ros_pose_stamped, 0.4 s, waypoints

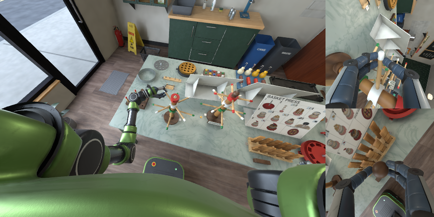R 269 -757 214, 51 -19 -84, -75 -57 -33, 28, tips 0 -23 145, 12 22 146, -12 22 146. L 622 101 230, 52 -69 -50, 33 -38 87, 8, tips 0 14 145, 12 -11 147, -12 -10 147. Base. Camera 98 11 898, 49 10 -86, 20 -98 0
right_pose: {position: {x: 0.2689, y: -0.7567, z: 0.2137}, orientation: {x: -0.839, y: 0.464, z: -0.280, w: 0.043}}
right_gripper: {position: 0.0281}
right_thumb: {thumb_x: 0.0000, thumb_y: -0.0232, thumb_z: 0.1448}
right_index: {index_x: 0.0115, index_y: 0.0216, index_z: 0.1459}
right_middle: {middle_x: -0.0115, middle_y: 0.0224, middle_z: 0.1462}
left_pose: {position: {x: 0.6217, y: 0.1014, z: 0.2303}, orientation: {x: 0.816, y: 0.288, z: 0.150, w: 0.478}}
left_gripper: {position: 0.0078}
left_thumb: {thumb_x: 0.0000, thumb_y: 0.0142, thumb_z: 0.1447}
left_index: {index_x: 0.0115, index_y: -0.0112, index_z: 0.1468}
left_middle: {middle_x: -0.0115, middle_y: -0.0101, middle_z: 0.1465}
base: {forward: 0.0000, left: 0.0000, turn_left: 0.000}

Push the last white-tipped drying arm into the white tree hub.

right_pose: {position: {x: 0.2688, y: -0.7566, z: 0.2138}, orientation: {x: -0.839, y: 0.464, z: -0.281, w: 0.043}}
right_gripper: {position: 0.0126}
right_thumb: {thumb_x: 0.0000, thumb_y: -0.0036, thumb_z: 0.1378}
right_index: {index_x: 0.0115, index_y: 0.0063, index_z: 0.1406}
right_middle: {middle_x: -0.0115, middle_y: 0.0063, middle_z: 0.1411}
left_pose: {position: {x: 0.6215, y: 0.1011, z: 0.2275}, orientation: {x: 0.815, y: 0.292, z: 0.142, w: 0.480}}
left_gripper: {position: 0.0000}
left_thumb: {thumb_x: 0.0000, thumb_y: 0.0082, thumb_z: 0.1427}
left_index: {index_x: 0.0115, index_y: -0.0033, index_z: 0.1439}
left_middle: {middle_x: -0.0115, middle_y: -0.0033, middle_z: 0.1438}
base: {forward: -0.0001, left: -0.0001, turn_left: 0.000}
